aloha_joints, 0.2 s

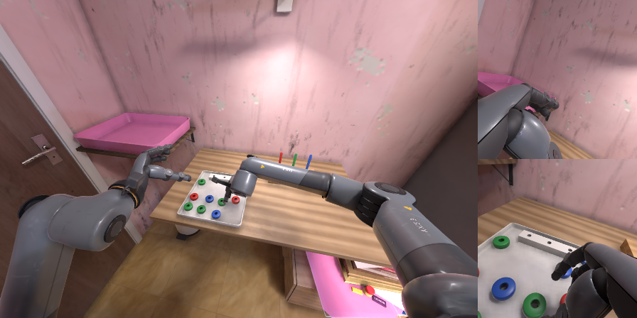R joints 61 46 -64 92 -139 62 -86, 623 -26 69, 11 37 -92, 93 -36 -4, 33, tips 17 13 123, 27 80 125, 6 44 75, -13 40 66. L joints 6 29 6 142 -154 63 -106, 520 117 333, 61 -68 -42, -80 -53 -30, 96, tips 17 13 122, 29 -106 124, 6 -107 125, -18 -107 121. Torso joints 632. Camera 138 -11 603, 81 -11 -58, -13 -99 0
[0.111, 0.500, 0.111, 2.482, -2.684, 1.099, -1.855, 1.00, 0.017, 0.013, 0.122, 0.029, -0.106, 0.124, 0.006, -0.107, 0.125, -0.018, -0.107, 0.121, 1.065, 0.809, -1.118, 1.612, -2.425, 1.075, -1.497, 0.34, 0.017, 0.013, 0.123, 0.027, 0.080, 0.125, 0.006, 0.044, 0.075, -0.013, 0.040, 0.066, 0.632]

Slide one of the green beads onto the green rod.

[0.111, 0.500, 0.111, 2.482, -2.684, 1.099, -1.856, 1.00, 0.017, 0.013, 0.122, 0.029, -0.106, 0.124, 0.006, -0.107, 0.125, -0.018, -0.107, 0.121, 1.062, 0.808, -1.120, 1.613, -2.423, 1.063, -1.504, 0.35, 0.016, 0.013, 0.123, 0.027, 0.080, 0.125, 0.006, 0.044, 0.074, -0.013, 0.040, 0.067, 0.632]
